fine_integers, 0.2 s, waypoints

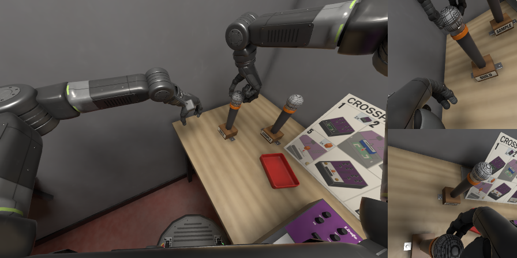R 522 -193 232, 7 29 -96, -16 -94 -29, 45, tips 15 16 124, 24 76 126, 6 76 125, -10 43 55, -22 42 51. L 485 -5 154, 0 0 -100, -70 72 0, 57, tips 15 -11 125, 24 -82 126, 6 -83 126, -10 -40 66, -22 -39 59. Base. Head -2 49. Camera 78 -3 565, 64 -2 -76, -3 -100 0
52225,-19283,23198,-28346,2463,-584,4455,1496,1642,12435,2376,7578,12570,553,7616,12531,-1004,4330,5546,-2182,4155,5069,48469,-457,15390,11816,-29106,30,5664,1452,-1081,12488,2401,-8238,12562,576,-8252,12569,-993,-4023,6604,-2163,-3911,5949,0,0,0,-329,8542

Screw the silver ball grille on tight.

52032,-19076,23198,-27377,7860,-1238,2988,1766,4280,11813,2200,6128,12308,588,6168,12186,-1018,4361,5525,-2141,4153,5068,48416,-402,15377,11816,-29107,46,5765,1452,-1112,12488,2399,-8258,12563,572,-8258,12565,-997,-4025,6575,-2144,-3912,5955,74,-16,4,-359,8528
